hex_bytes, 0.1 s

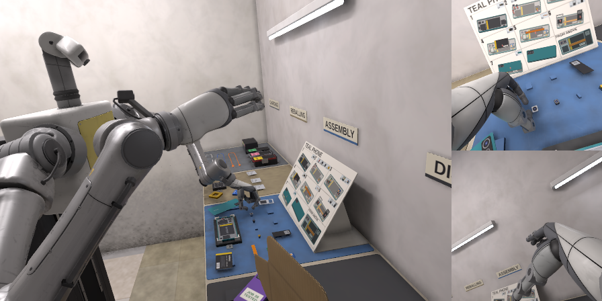R -5 76 555, 36 24 90, 88 -41 -24, 104, tips 9 -10 133, 25 112 135, 7 113 135, -11 113 131. L 32 599 1072, 6 97 -25, -98 0 -21, 5, tips 17 -35 122, 18 -66 124, 7 -47 80, -11 -43 71. Base. Camera 628, -4 28 96, 99 13 0

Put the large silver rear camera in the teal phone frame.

800800800800800800000800800800800800800800800800800800800823803817800800800F27800800800800800800800800800800800800800800800
